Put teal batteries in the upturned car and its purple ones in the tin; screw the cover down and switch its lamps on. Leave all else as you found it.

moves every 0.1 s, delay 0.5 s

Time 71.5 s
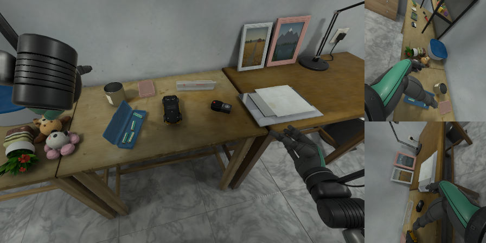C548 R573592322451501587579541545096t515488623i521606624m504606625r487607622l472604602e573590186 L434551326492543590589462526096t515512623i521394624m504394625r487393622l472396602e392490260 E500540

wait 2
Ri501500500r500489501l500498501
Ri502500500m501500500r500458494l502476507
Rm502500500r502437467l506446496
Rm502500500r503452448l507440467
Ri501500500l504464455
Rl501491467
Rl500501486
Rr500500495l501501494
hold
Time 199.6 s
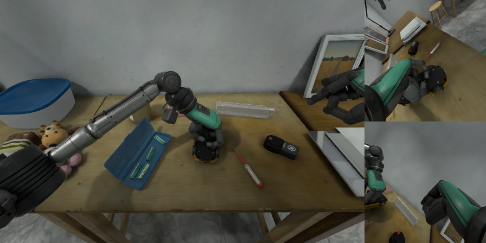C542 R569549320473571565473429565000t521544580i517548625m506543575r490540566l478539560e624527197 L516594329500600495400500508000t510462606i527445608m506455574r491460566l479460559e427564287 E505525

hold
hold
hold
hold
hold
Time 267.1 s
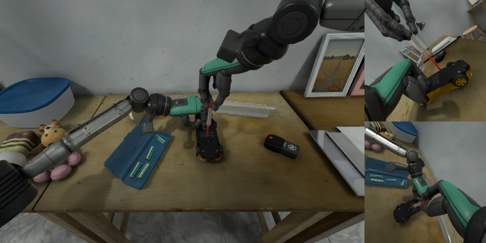C542 R516556329499600500446500584003t515538624i524555625m506555625r490543556l478542551e600505261 L517589342555584504417555495000t521456580i518459622m506456575r490460566l478462560e415567281 E505525

R500500501500555499500
R499501501499555499500e448500517 Li499500500
R499500501499554499500
R499500500499552499500 Li499501500
R499501500499537499500 Li499502499
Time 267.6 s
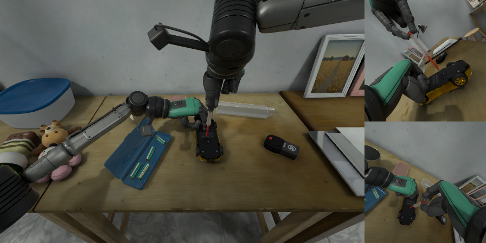C542 R516557330499600501535499594003t515538624i524555625m506555625r490543556l478542551e583493267 L517590343558581504419558495000t521456580i518457622m506456575r490460566l478462560e415569280 E505525

R500501500499517499500 Li500503499
Li500504498
hold
hold
R500501500500496500500 Li500504498
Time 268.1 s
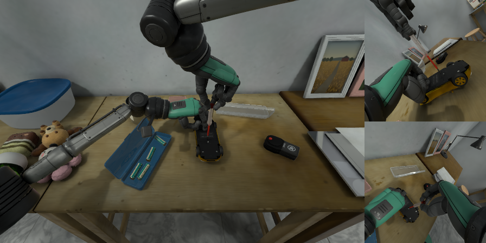C542 R516557330500600502596499527003t515538624i524555625m506555625r490543556l478542551e560494275 L517590343559581504419559495000t521456580i518457622m506456575r490460566l478462560e415570280 E505525

R500502500499493500500
R500502500499494500500e502496497 Li501505498
R500501500
hold
hold
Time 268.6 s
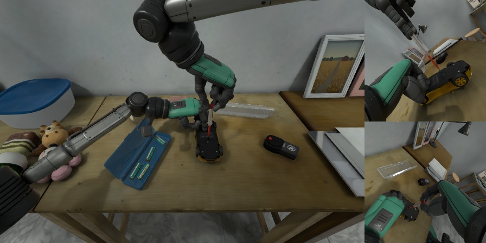C542 R516557330501600501599498513003t515538624i524555625m506555625r490543556l478542551e556495276 L517590343559581504419559495000t521456580i518458622m506456575r490460566l478462560e415569280 E505525

hold
hold
Li500504498
R501500501
Li500503498
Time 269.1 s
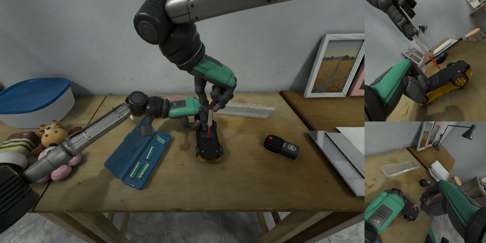C542 R516557329502600500598499520003t515538624i524555625m506555625r490543556l478542551e557494275 L517590343559581504419559495000t521456580i518458622m506456575r490460566l478462560e415569280 E505525

hold
R500501501
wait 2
R500502500 Li501504498
R500503500 Li501505498
hold
R500502501 Li501506497
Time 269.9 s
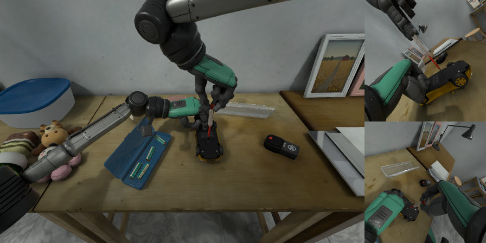C542 R516557330501600500598499519003t515538624i524555625m506555625r490543556l478542551e557494275 L517590343559581504419559495000t521456580i518458622m506456575r490460566l478462560e415569280 E505525

hold
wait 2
R500502500500485500500
R500502500500471500500
R501502499500463500500
R500502499500462500500e531494490 Li501506497
